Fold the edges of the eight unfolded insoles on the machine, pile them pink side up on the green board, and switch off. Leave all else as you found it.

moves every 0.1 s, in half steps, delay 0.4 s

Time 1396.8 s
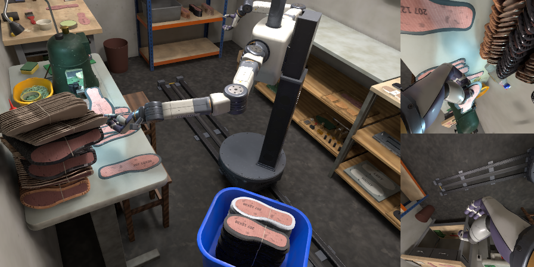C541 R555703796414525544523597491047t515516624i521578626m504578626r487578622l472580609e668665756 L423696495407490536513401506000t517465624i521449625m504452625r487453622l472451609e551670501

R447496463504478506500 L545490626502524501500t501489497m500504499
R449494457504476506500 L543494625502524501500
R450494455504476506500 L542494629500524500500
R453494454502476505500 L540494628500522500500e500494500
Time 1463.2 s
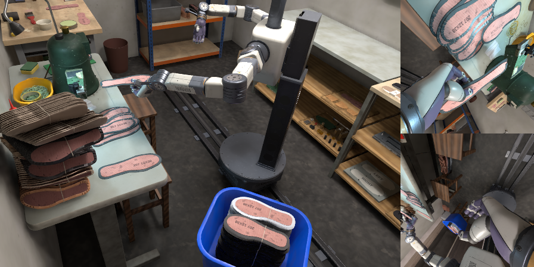C541 R508696709497498400486599499047t515516624i521578625m504577626r488578622l472580609e596674764 L439696570442500582519403514000t515461625i520446625m504449625r487452621l472451609e546658502

L573500608500544500500
R503500499 L575500607500544500500
R503500499500502500500 L577500607500546500500
L579500608502548501500
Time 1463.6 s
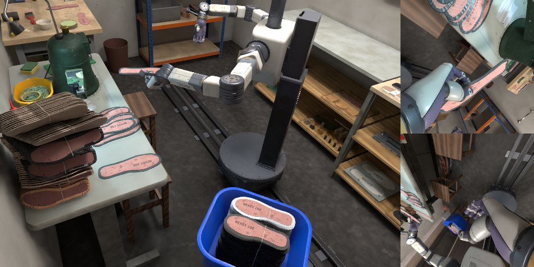C541 R508696708496498400486599499047t515516624i521578625m504577626r488578622l472580609e597674764 L452696590466500594522403508000t515461625i520446625m504449625r487452622l472451609e544660503

L580500606500548500500
R503500499 L580500604500548500500
L581498607500550500500e426540555
L580500606500552500500e419534569
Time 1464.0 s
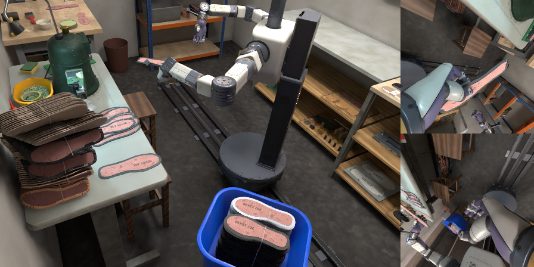C541 R509696708496498400486599499047t515516624i521578625m504577626r488578622l472580609e598674764 L471696614500500600523403500000t515461625i520446625m504449625r487452622l472451609e533666508

R502502501 L579500608500556500500e413538584
R503502499500502500500 L579500608500556500500
L575500607500556500500
L571498601500556500500
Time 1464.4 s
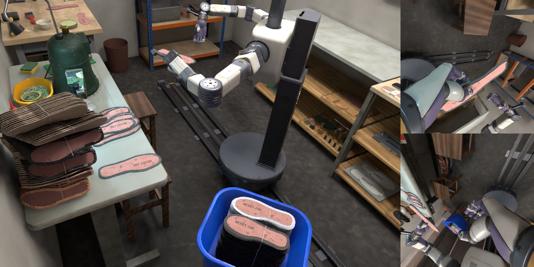C541 R509696708495499400486599499047t515516624i521578625m504577626r488578622l472580609e598674764 L486696633529500596522403493000t515461625i520446625m504449625r487452622l472451609e523672515

L545500564500536500500
L519500526
hold
hold
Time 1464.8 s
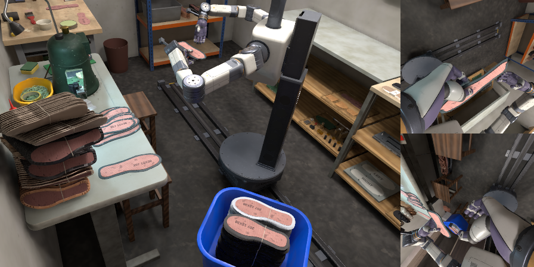C541 R509696707495499400486599499047t515516624i521578625m504577626r488578622l472580609e599674764 L505696656567500574518403484000t515461625i520446625m504449625r487452622l472451609e502682541

hold
hold
Li501508497r500501499
L500500500
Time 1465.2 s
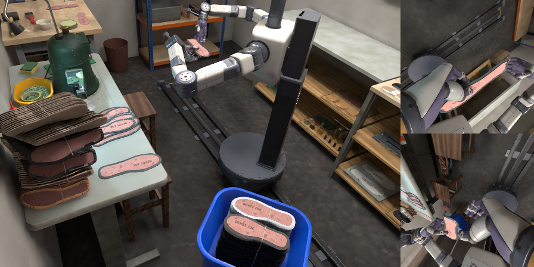C541 R509696707495499400486599499047t515516624i521578625m504577626r488578622l472580609e599674764 L509696661575500566516403483000t515461625i520446625m504449625r487452622l472451609e500683545

hold
hold
hold
hold
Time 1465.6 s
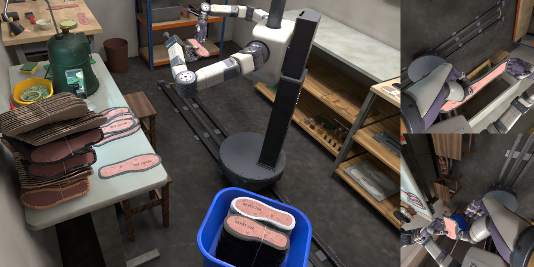C541 R509696708495499400486599499047t515516624i521578625m504577626r488578622l472580609e599674764 L509696661575500566516403483000t515461625i521446625m504449625r487452622l472451609e500683545

hold
hold
hold
hold
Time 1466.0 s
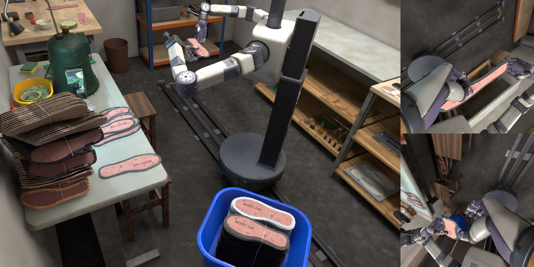C541 R509696708495499400486599499047t515516624i521578625m504577626r488578622l472580609e599674764 L509696661575500567516403483000t515461625i522446625m504449625r487452622l472451609e500683545

hold
hold
hold
R495500473499496497500t500505500i500495500m500495500r500495500l501494500
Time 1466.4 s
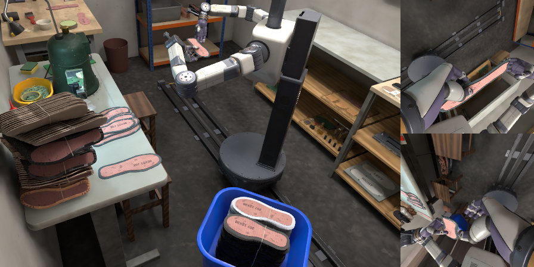C541 R509696708495499400486599499047t515516624i521578625m504577626r488578622l472580609e599674764 L509696661575500567516403483000t515461625i522446625m504449625r487452622l472451609e500683545

R489500445498490495500
R486500431498488493500t500505500i501495500m500495500r500495500l500494500
R489500439498492493500t500504500i501495500m500495500r500495500l500495500
R495500447t500504500i500495500m500495500r500495500l500495500
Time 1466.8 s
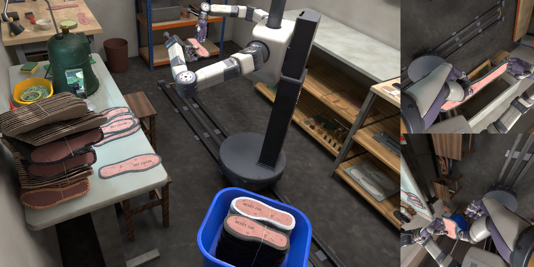C541 R509696708495499400486599499047t515516624i521578625m504577626r488578622l472580609e599674764 L509696661575500567516403483000t515461625i522446625m504449625r487452622l472451609e500683545

R499500460t500504500i500495500m500495500r500495500l500495500
R500500475t500504500i500495500m500495500r500495500l500495500
Rt500504500i500495500m500495500r500495500l500495500
Rt500504500i500495500m500494500r500495500l500495500
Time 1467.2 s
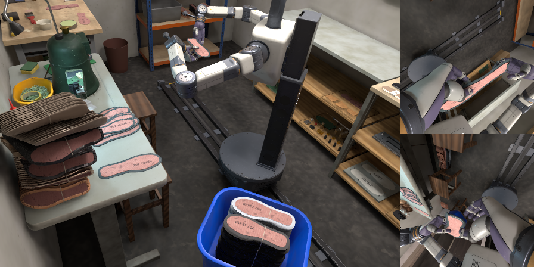C541 R507696696501497400490599497035t515521624i521571625m504571626r488572622l472573609e592675762 L509696661575500567516403483000t515461625i522446625m504449625r487452622l472451609e500683545

Rt500505500i500495500m500494500r500494500l500495500 Lt499484494r501502499
Rt500505500i500495500m500494500r500494500l500495500
Rt500505500i500495500m500494500r500494500l500495500
Rt500505500i500495500m500494500r500494500l500495500
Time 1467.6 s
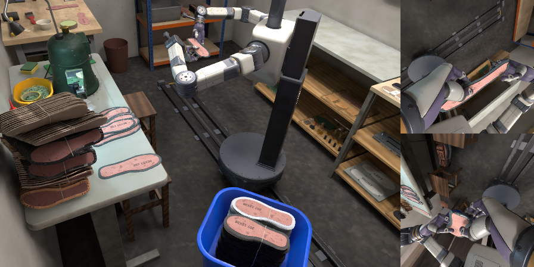C541 R507696690501497400491600497022t515527624i521564625m504564626r488565622l472566609e590675761 L509696661575500567516403483000t515461625i522446625m504449625r487452622l472451609e500683545

Rt500505500i500494500m500494500r500494500l500495500
Rt500505500i500494500r500495500l500495500
Rt500505500i500495500l500496500
Rt500503499i500498499m500498499r500494500l500494500
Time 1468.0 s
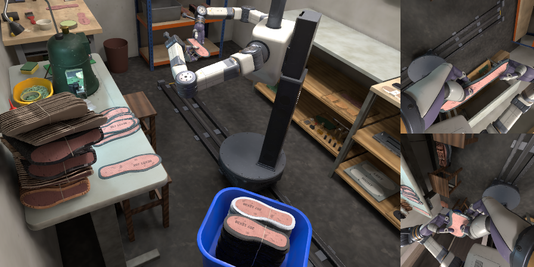C541 R507696691501497400491600497011t515532624i521559626m504557626r488558622l472560609e590675761 L509696661575500567516403483000t515461625i522446625m504449625r488452622l472451609e500683545

Rt500507497i499496498m500497498
Rt501512495i499494497m500495497
Rt501514495
Ri500493497m500495498
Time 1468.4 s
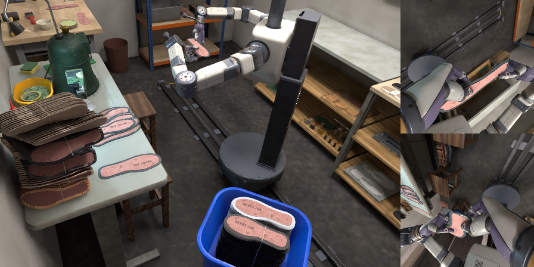C541 R507696691501497400491600497002t515536625i521553626m504552626r488551622l472553609e590675761 L509696661575500567516403483000t515461625i522446625m504449625r488452622l472451609e500683545

hold
hold
hold
hold
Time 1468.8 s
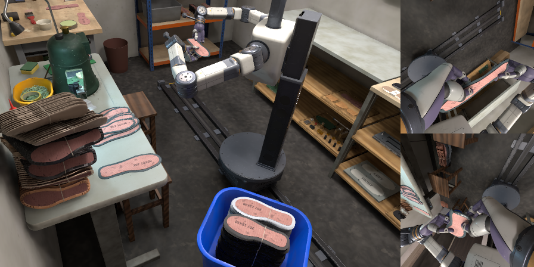C541 R507696691501497400491600497000t515538624i521552625m504552625r488547622l472549609e590675761 L509696661575500567516403483000t515461625i522446625m504449625r488452621l472451609e500683545

Lt500490497i499505498m500505498r500501500
Lt500498499i500501499m500501499r500501500
Lt500502500i500498500m500498500r500498500l500498500
Lt500503500i500496500m500496500r500497499l500496500
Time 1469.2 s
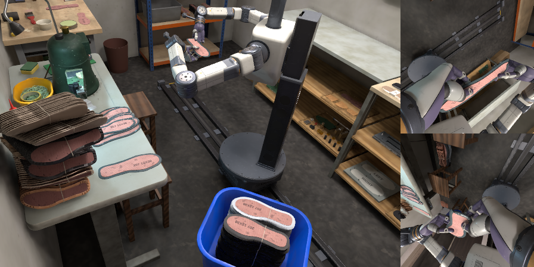C541 R507696691501497400491600497000t515538624i522552625m504552626r488547622l472549609e590675761 L509696661575500567516403483000t515461625i522446625m504449625r488452621l472451609e500683545

Lt499506500i500493500m500490501r500491500l500493500
Lt499517499i500484500m500480500r499476500l500477500
Li500484500m500483500r500478501
Li499489500m500488499r501486500
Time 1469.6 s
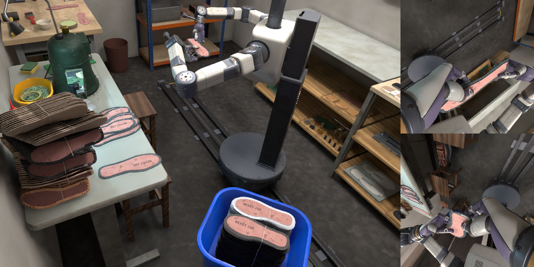C541 R507696691501497400491600497000t515538624i522552625m504551626r488547622l472549609e590675761 L509696661575500567516403483002t516463625i522445625m504449625r487452622l472451609e500683545

Lt500504500m500495500r501494500l501493500
hold
hold
hold
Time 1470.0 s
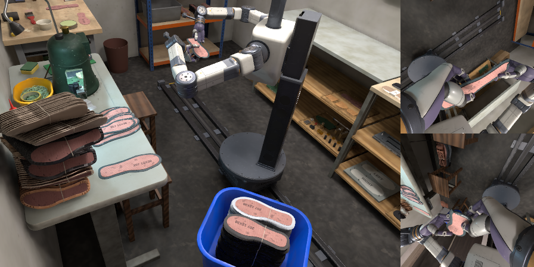C541 R507696691501497400491600497000t515538624i522552625m504552626r488547622l472549609e590675761 L509696661575500567516403483031t515477624i522430625m504431625r487431622l472431610e500683545

hold
hold
L494500494
L476500479
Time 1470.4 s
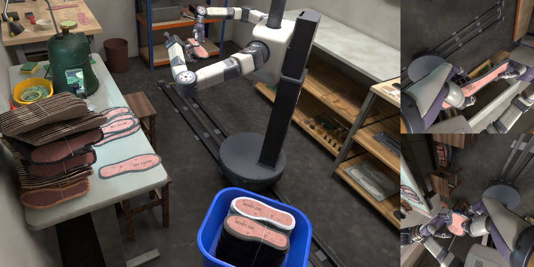C541 R507696691501497400491600497000t515538624i522552625m504552626r488547622l472549609e590675761 L509696661575500567516403483040t515481624i521426625m504426625r488425622l473424610e500683545

L457500460
L448500448
L453500439
Rm501494497 L461500429e523486457
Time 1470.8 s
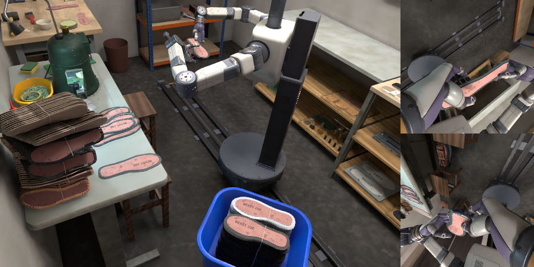C541 R507696691501497400491600497000t515538624i522552625m504552626r488547622l472549609e590675761 L509696661575500566516403483040t515481624i521426625m504426625r488425622l473424610e500683545

L468500417e531482447
L473500406e537480443
L478500399e541480442
L479500397
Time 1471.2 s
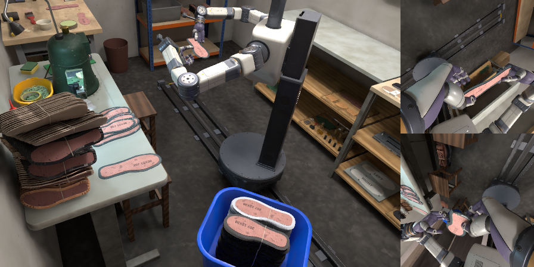C541 R507696691501497400491600497000t515538624i522552625m504552626r488547622l472549609e590675761 L499696650575500567516403483040t515481624i521426625m504426625r488425622l473424610e504681537

L480500406500502500500
L487498445
R500500500 L496500480
hold
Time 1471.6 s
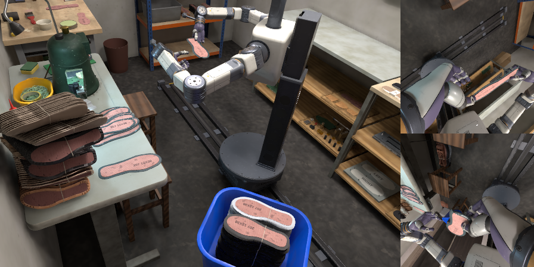C541 R507696691501497400491600497000t515538624i522552625m504551626r488547622l472549609e590675761 L494696634575500567516403483040t515481624i521426625m504426625r488425622l473424610e510678528

hold
hold
hold
B500500501
